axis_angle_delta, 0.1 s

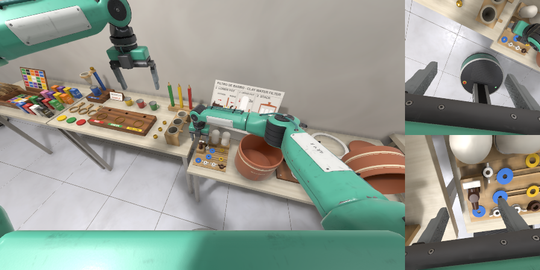R 667 17 128, -1 -1 -100, -24 -97 1, 80. L 602 229 519, 0 0 -100, 0 -100 0, 110. Base. Head 0 48. Camera 136 2 770, 67 0 -75, 0 -100 0

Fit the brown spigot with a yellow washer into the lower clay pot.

right position: 0.3 0.4 -0.6; rotation: 0.59 -0.59 -0.55 0.5; gripper: 7.8
left position: 0.0 0.0 0.0; rotation: 0.58 -0.81 -0.03 0.1
base: 0.0 0.0 0.0
